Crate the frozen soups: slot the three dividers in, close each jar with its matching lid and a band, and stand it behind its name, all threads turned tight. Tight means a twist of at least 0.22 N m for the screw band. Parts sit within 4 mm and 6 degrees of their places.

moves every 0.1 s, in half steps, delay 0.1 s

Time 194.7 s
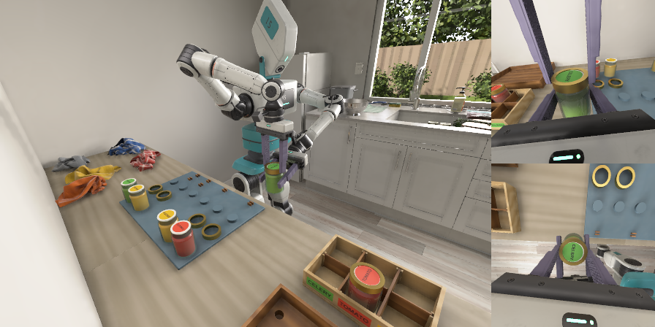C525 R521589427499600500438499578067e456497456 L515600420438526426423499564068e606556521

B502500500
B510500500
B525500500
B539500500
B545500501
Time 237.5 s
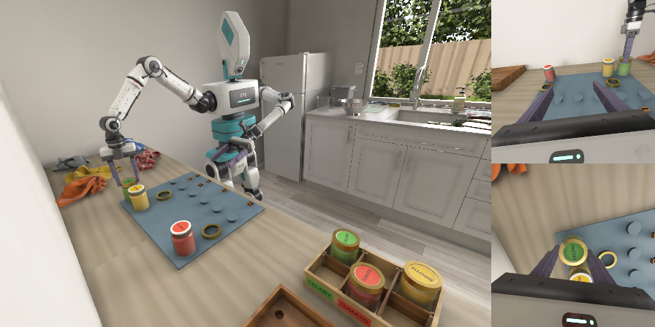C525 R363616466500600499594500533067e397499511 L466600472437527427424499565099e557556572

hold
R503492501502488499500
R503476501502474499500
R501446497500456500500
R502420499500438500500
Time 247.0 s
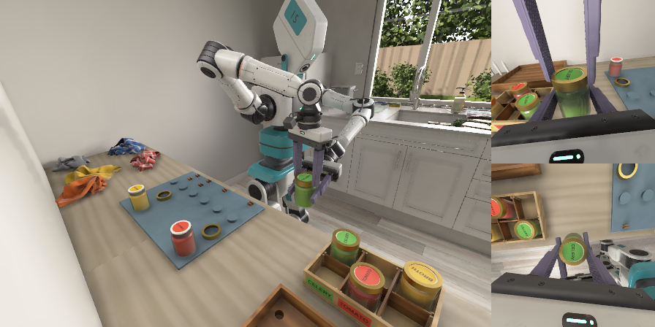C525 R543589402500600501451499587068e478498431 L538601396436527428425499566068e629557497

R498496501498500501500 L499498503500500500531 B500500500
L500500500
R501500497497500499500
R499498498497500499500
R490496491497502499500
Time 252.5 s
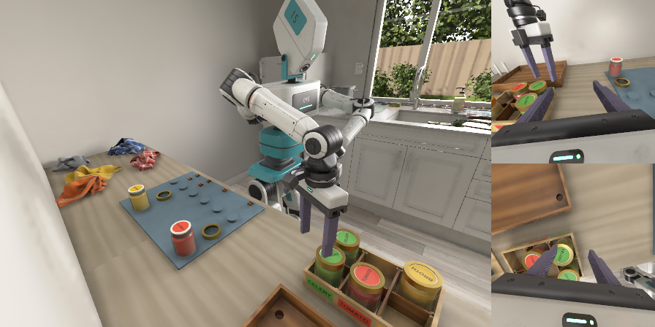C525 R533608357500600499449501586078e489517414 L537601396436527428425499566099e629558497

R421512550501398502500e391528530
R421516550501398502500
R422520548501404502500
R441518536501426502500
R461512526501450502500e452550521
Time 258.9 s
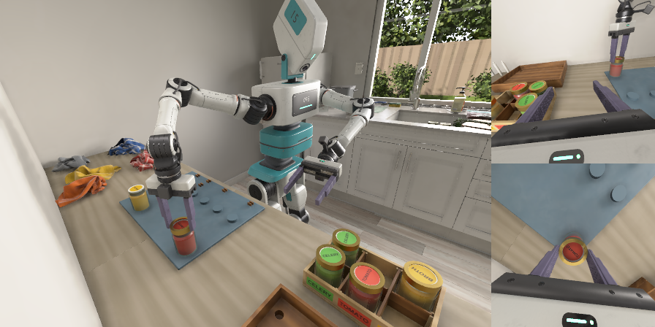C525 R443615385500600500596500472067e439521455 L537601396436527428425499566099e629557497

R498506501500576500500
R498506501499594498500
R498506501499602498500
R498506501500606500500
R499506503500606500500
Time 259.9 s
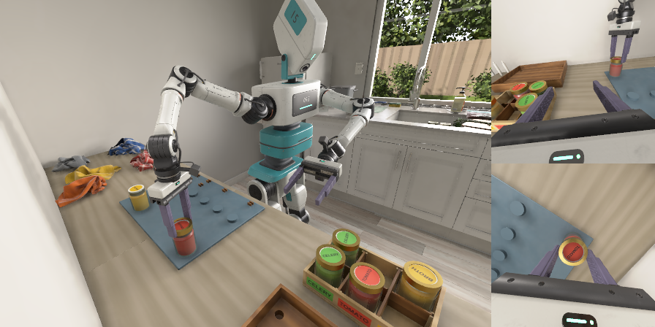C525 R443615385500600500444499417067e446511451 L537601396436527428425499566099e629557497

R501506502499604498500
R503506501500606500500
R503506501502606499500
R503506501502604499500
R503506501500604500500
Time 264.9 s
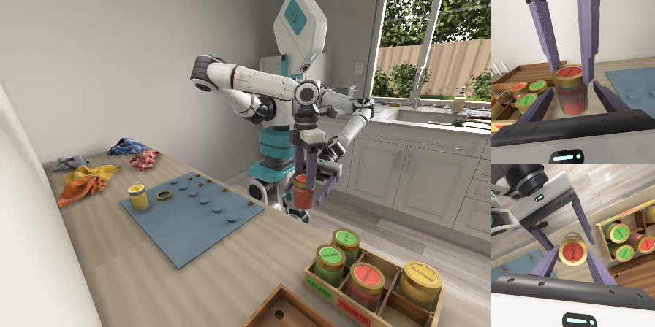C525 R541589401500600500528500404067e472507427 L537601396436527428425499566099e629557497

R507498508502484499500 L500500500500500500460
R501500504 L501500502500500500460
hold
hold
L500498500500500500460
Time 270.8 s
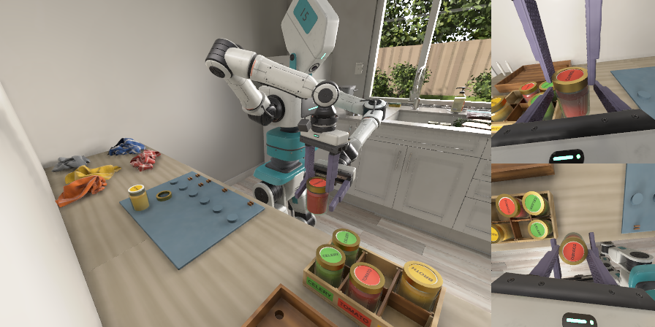C525 R550590393500600500445500584068e484499422 L545601388436527428425499567100e637558489

R456490453500440500500
R444488440500422500500
R441488431500408500500
R464488430498402501500
R500490435498400501500
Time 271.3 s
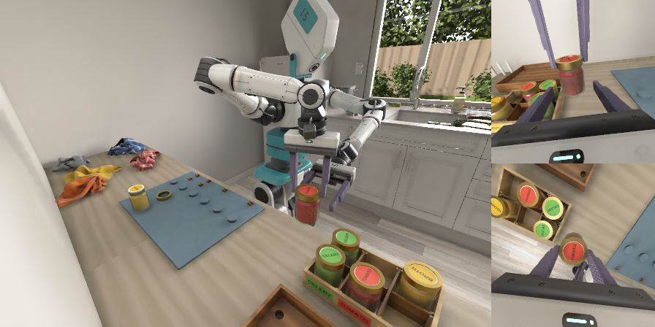C525 R536588378500600501404500529068e475511419 L545601388436527428425499567100e637558489

R546492441498400501500
R578494446498400501500
R591496447498400501500
R594496448497400499500
R594496448499400498500
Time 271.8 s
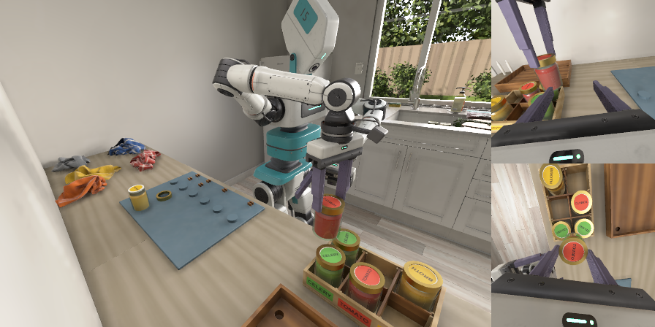C525 R552587362499600501421500438068e499510408 L545601388436527428425499566100e637558489

R590496450499404498500
R578498457497416499500
R563496464497432499500
R544496476499452498500
R529496486499470498500
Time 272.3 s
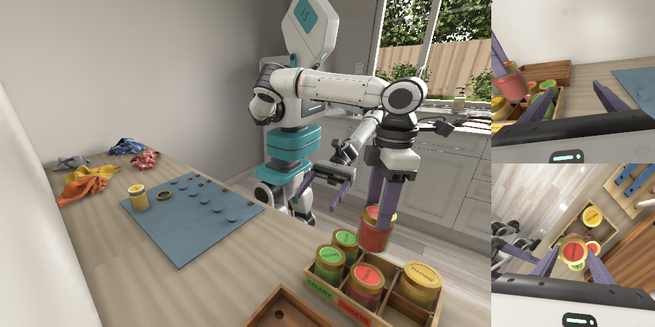C525 R573587350499600501488500401068e523517404 L545601388436527428425499566100e637558489

R512496493497486499500
hold
R498496501500500500500
hold
R501498502
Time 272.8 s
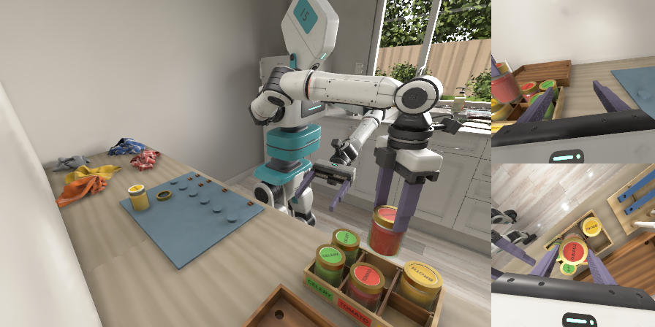C525 R575587348500600500497500400068e525517404 L545601388436527428425499567100e637558489

R501500502
R501512502
R503528501
R503552501e494524490
R501572502
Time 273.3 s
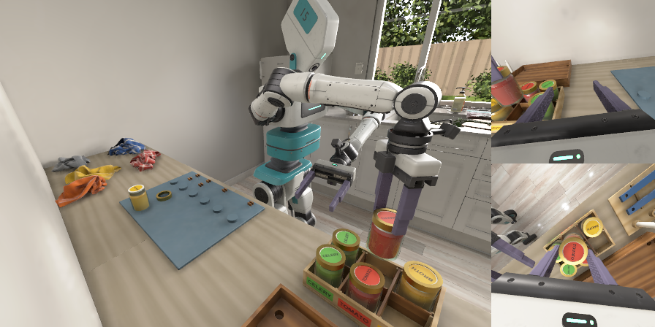C525 R576592348500600500497500400068e524520403 L545601388436527428425499567100e637558489

R500580500
R500578500
R500564500e511516496
R499548503e518500502
R501530502e519496503
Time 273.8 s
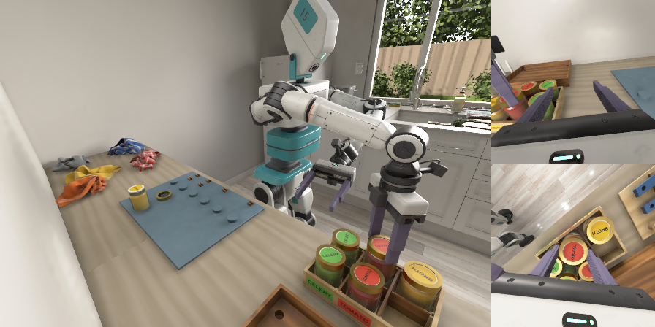C525 R576613348500600500497500400068e526526401 L545601388436527428425499567100e637558489

R500520500500500500510e514498503
R500510500e511500500
R500504500e503500501
R500506500e503500501
hold
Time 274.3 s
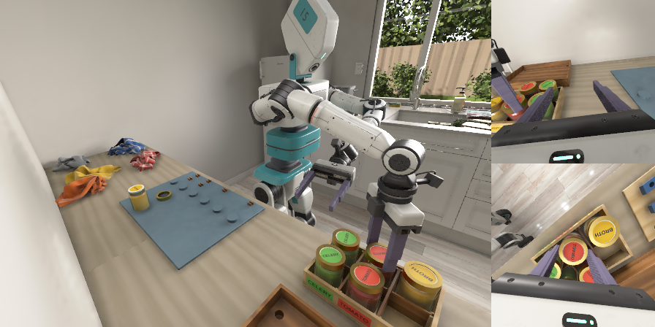C525 R576616349500600500497500400076e528526401 L545601388436527428425499567100e637558489

hold
hold
hold
hold
R498480501
R491460504500498500500
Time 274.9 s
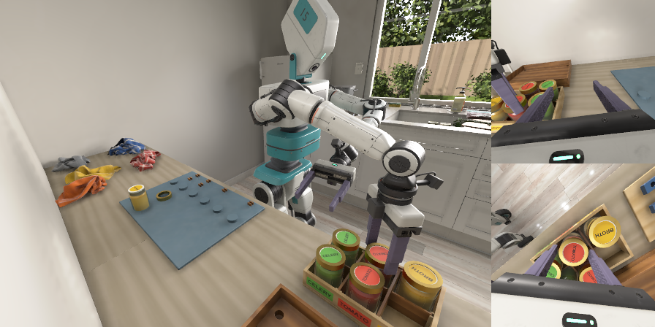C525 R576616349500600500497500400078e528525402 L545601388436527428425499567100e637558489

R460454518498494501500
R425462534500490500505
R400478546500486500500
R387494551501482502500
R382500555503482501500
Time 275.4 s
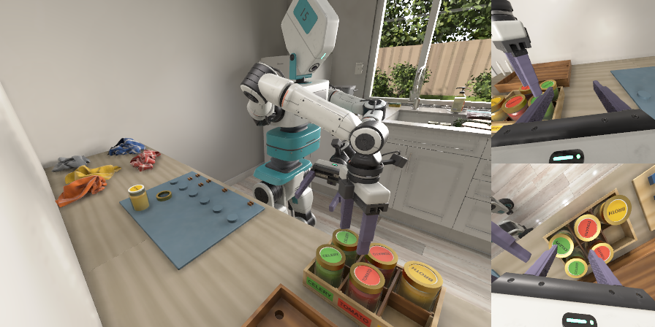C525 R555607358500600499508499400083e503513406 L545601388435527428425499567100e637558489

R384500554503484501500e368512535
R397500549501486502500
R411502541501486502500e396540537
R420502536503488503500
R425502534503490503500e432526540
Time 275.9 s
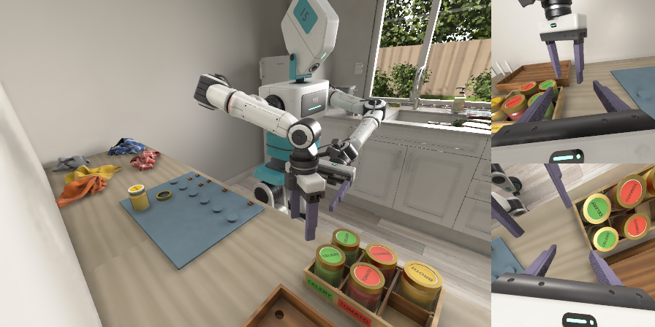C525 R528608371501600499522499402083e470522416 L545601388436527428425499567100e637558489

R427500533501490504500e449496546
R429500532501490502500e460476550
R420500536501490502500e466458561
R403500543501488502500e470446576
R391500550501484502500
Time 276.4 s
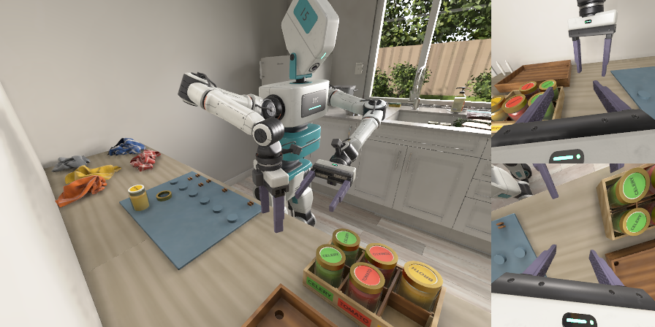C525 R507608381501600499533499406083e458514433 L545601388435527428425499567100e637559489

R384500554501484502500
R382500555501484502500
R380500556501482504500
R384502554501482504500
R391502551503484501500
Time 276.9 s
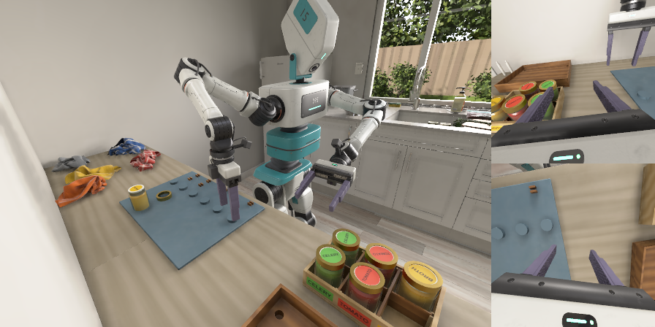C525 R472608397501600499549499413083e451506459 L545601388435527428425499567100e637558489

R407500543503488501500
R434500530501490502500
R464500517
R483500507
hold
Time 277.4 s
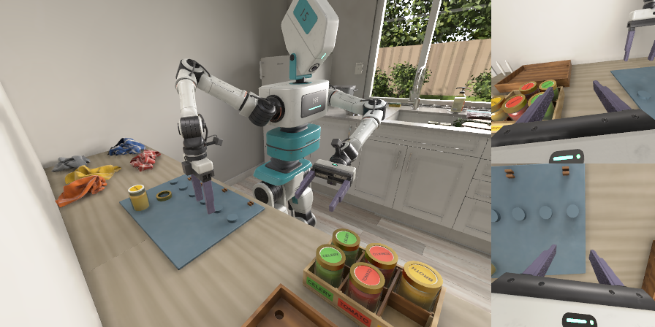C525 R459608403501600499555499416083e449507470 L545601388436527428425499567100e637558489

hold
hold
B498500500
B492500500
B482500500
B471500500
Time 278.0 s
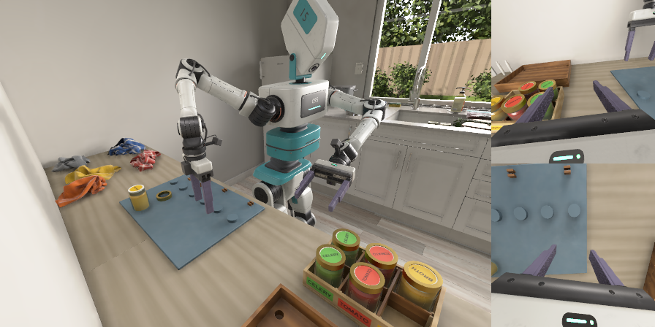C525 R458608404500600500554500416083e447507472 L544601390435527428425498567100e634558491

R497500503500500500500 B462500500
B453500500
R500500500 B446500500
B441500500
B438500500
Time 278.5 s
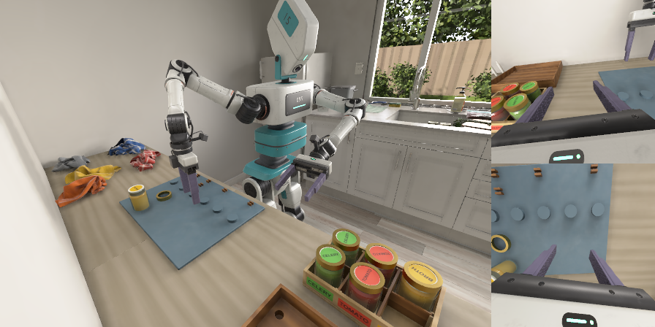C525 R440608423500600500554500416083e428507492 L526601408436527428425499567100e616558511

B435500500
B435500500
B436500501
B439500501
B444500500
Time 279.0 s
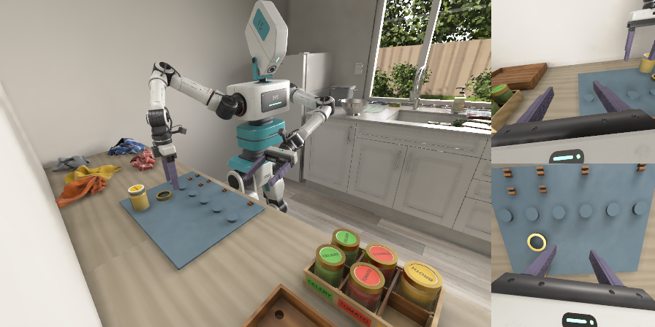C525 R416608449500600500555500416083e403507518 L501601434436527428425499566100e591558537

B451500500
B458500500
B467500500
B476500500
B487500500
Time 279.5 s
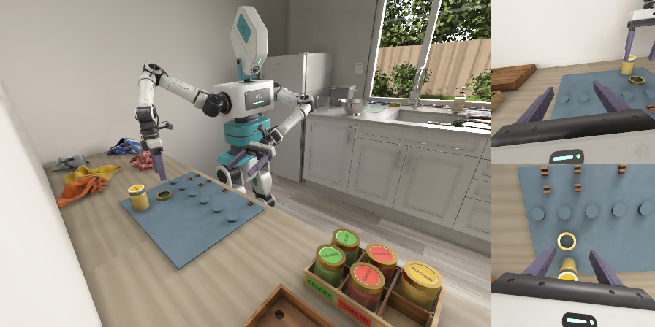C525 R398608467500600500555500416083e388507533 L484601453436527428425499566100e576558553

hold
hold
hold
hold
hold
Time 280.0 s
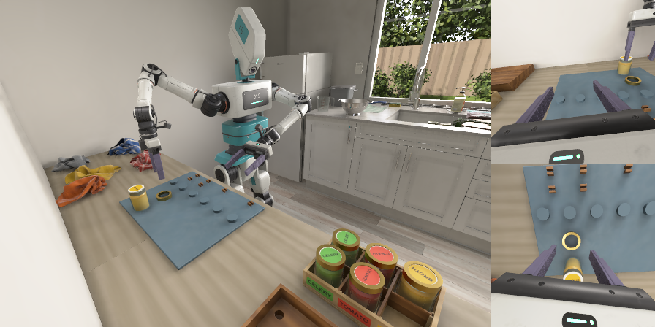C525 R398608467500600500555500416083e388507534 L484601453436527428425499566100e576558553

hold
hold
R500520500
R499542503
R497568503
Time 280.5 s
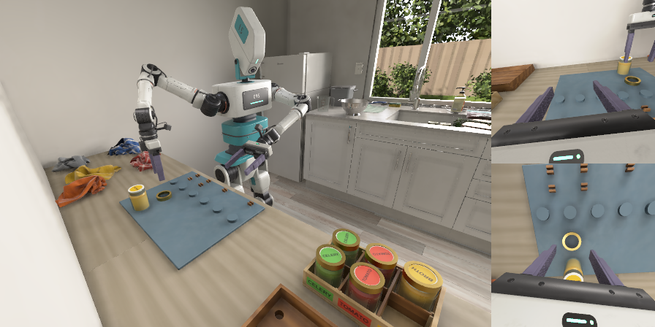C525 R398613468500600500555500416083e387508532 L484601453436527428425499566100e575558554

R496586501
R496588501
R497578503
R499558503
R500536500498500501480
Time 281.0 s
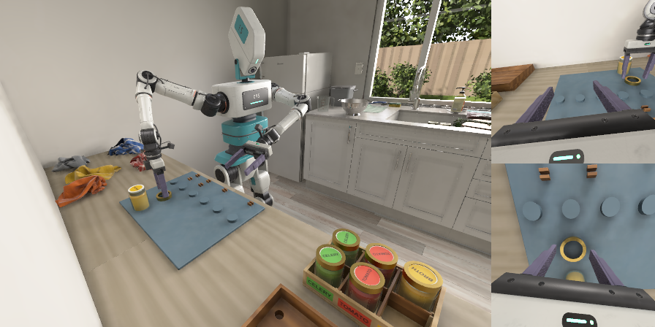C525 R397634468500600500555500416083e385515522 L484601453436527428425499566100e575558554

R499518498
R500506500
hold
hold
R500500500
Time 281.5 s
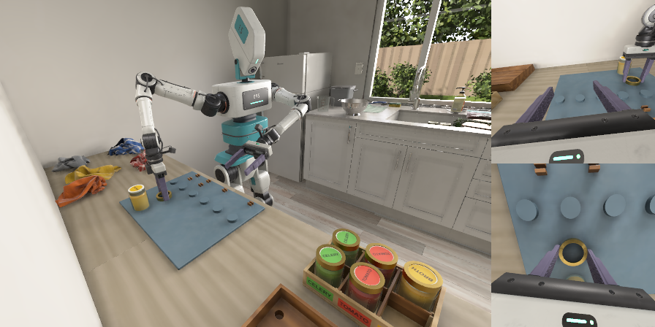C525 R397637468500600499555499416067e385516520 L484601453436527428425499566100e575558554

hold
R500500500500500500494
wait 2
R500484500500496500500
R500462500500488500500
R501434502502480499500
R500412500502472499500
R499394498500466500500e502480559
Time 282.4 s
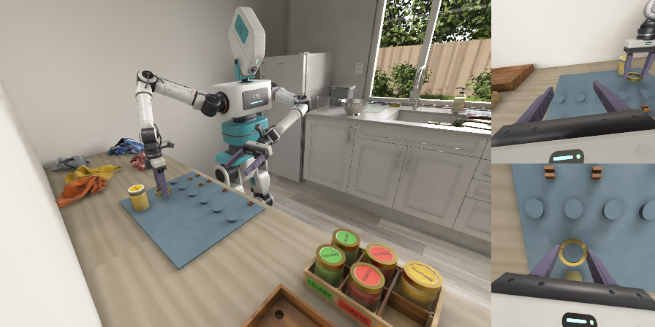C525 R397626468500600500564500423067e386511528 L484601453436527428425499566100e575558554

R491392493500462500500
R459430462502460499500
R427474430502462499500
R422498421500464500500
R431506435498468501500
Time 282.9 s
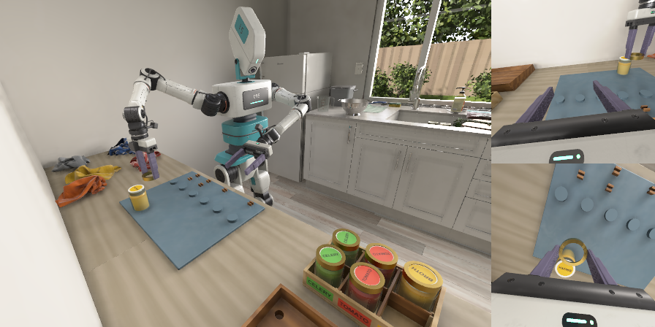C525 R386607458501600500587499451067e384516527 L484601453436527428425499566100e575558554

R457512461499474503500
R480520482499480503500
R493516492
R497508497
hold
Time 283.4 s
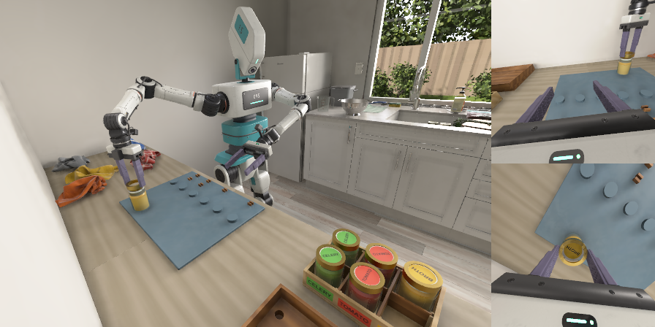C525 R378610450500600500595499468067e383520522 L484601453436527428425499566100e575558554

hold
R500500500500498500500
hold
hold
R502508499
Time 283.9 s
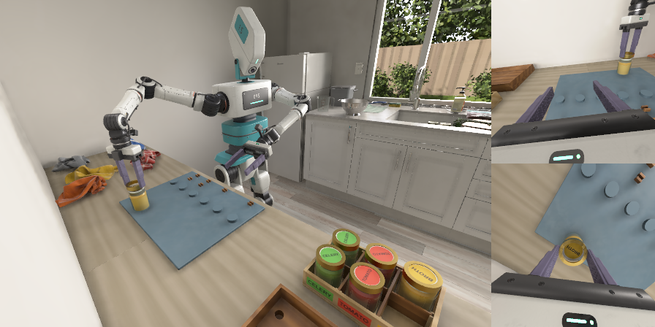C525 R378610450500600500595500468067e383520522 L484601453436527428425499566100e575558554

R502516499
R500520500
R500516500
R500510500
hold
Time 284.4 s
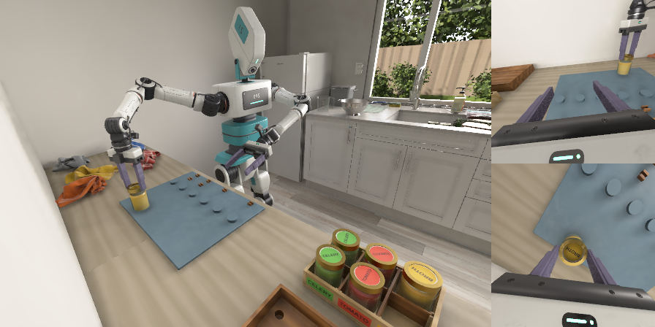C525 R378614450500600499595499468067e383521521 L484601453436527428425499566100e575558554

hold
hold
R498502501500524500500
R498504501500550500500
R501504502502576499500
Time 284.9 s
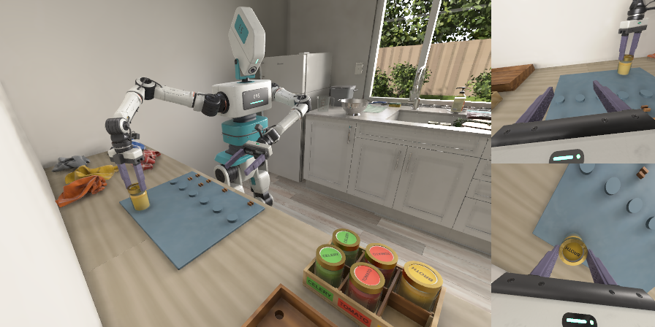C525 R378614450500600499590500456067e383520521 L484601453436527428425499566100e575558554

R501504502502596499500
R501506502500604500500
R501506502500604500500
R501506502499604498500
R501506502499606498500e512484491
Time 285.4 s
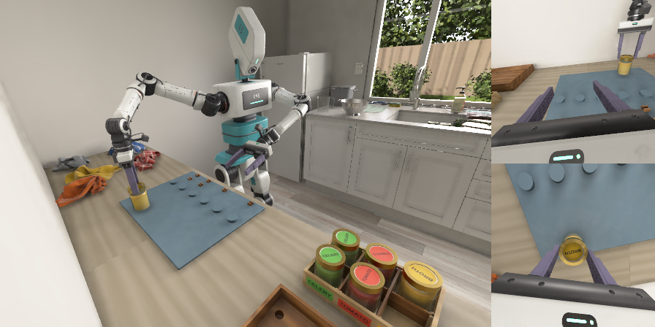C525 R378615451500600500520500402067e387514518 L484601453436527428425499566100e575558554

R501506502499606498500
R501506502499606498500
R503506501500606500500
R503504501502604499500
R503504501499604498500
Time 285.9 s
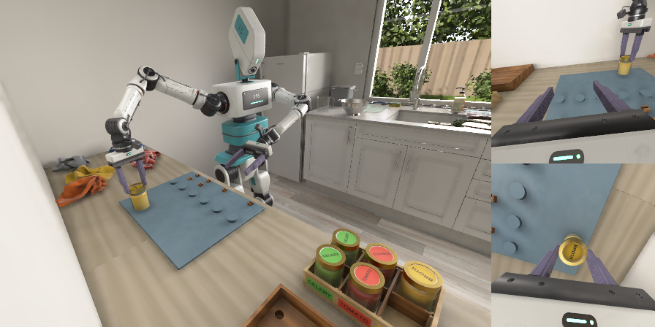C525 R378615451500600500428500431067e392508514 L484601453436527428425499566100e575558553

R503504501500606500500
R503506501502606499500
R502506499499606498500
R502506499499604498500
R502504499501604497500
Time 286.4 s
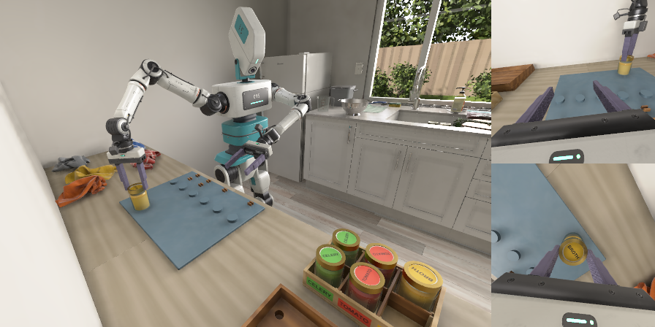C525 R378615451500600499403500524067e399502508 L484601453436527428425499566100e575558553

R502504499501606497500
R504504499500606500500
R504504499500604500500
R501504497499604498500
R501504497499606498500
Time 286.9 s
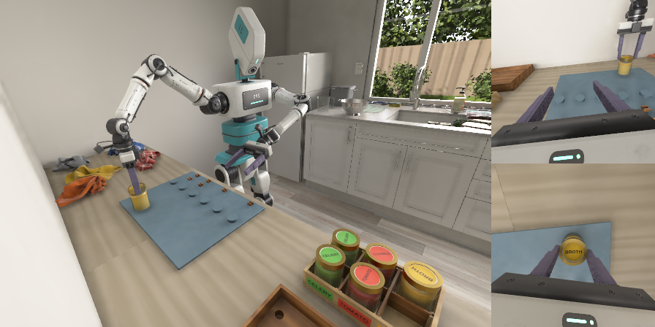C525 R379615451500600500468500595067e408499500 L484601453436527428425499566100e575558553

R501504497500606500500
R501504497500606500500
R501506497500604500500
R501506497500604500500
R499506498500602500500
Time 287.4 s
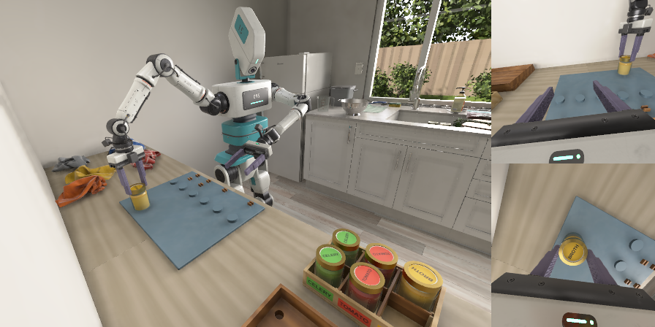C525 R379615451500600500562500578067e418498491 L484601453436527428425499566100e575558553

R499506498500588500500
R499504498500568500500
R501504497500538500500
R501504497500514500500
hold
